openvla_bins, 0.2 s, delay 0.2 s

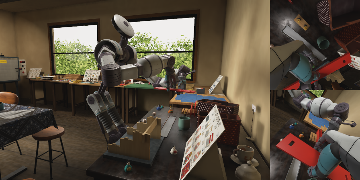R 283 -12 1401, 3 98 17, 52 -16 84, 62, tips 22 17 153, 30 99 154, 6 99 155. L 360 -12 1428, -50 24 -83, -4 -97 -25, 23, tips 21 -36 153, 30 -80 154, 6 -80 154. Base. Camera 496, 1 -99 -15

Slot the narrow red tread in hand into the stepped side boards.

128 128 128 128 128 128 100 128 128 128 128 128 128 128 128 128 130 127 131 128 128 128 50 128 128 128 128 128 128 128 128 128 128 128 128
